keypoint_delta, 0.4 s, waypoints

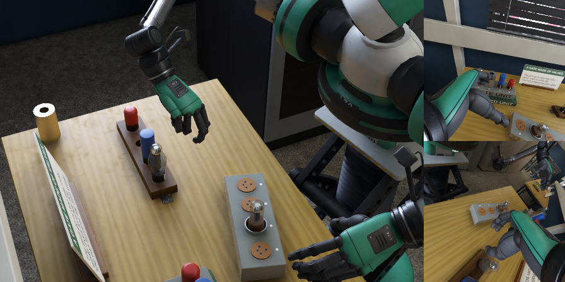R -53 911 994, 0 100 -1, 76 0 -65, 45, tips 15 17 124, 23 77 125, 6 76 125, -10 40 66, -21 39 60. L 175 820 620, -58 68 45, 68 10 73, 96, tips 15 12 123, 21 -106 124, 4 -106 125, -13 -107 122, -28 -104 102. Base. Camera 1080, 0 69 72, 100 0 0

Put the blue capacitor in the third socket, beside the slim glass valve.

R401527545484500483517501523t500499500i500501500m500499499r500501500l500500499 L500501500 B500500500
